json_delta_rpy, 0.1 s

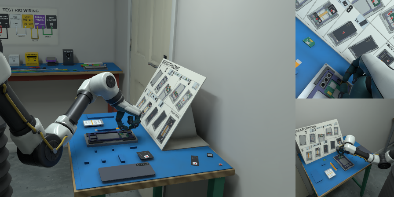R 510 -353 34, 0 0 -100, 72 -70 0, 0, tips 17 35 107, 19 53 108, 7 45 63, -10 43 56, -22 41 51. Base. Camera -452 -801 480, 89 35 -28, 38 -93 4

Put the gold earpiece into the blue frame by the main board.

{"arm": {"position": {"x": 1.7, "y": -0.4, "z": -1.7}, "rotation": {"roll": -0.3, "pitch": -0.2, "yaw": -0.5}}}
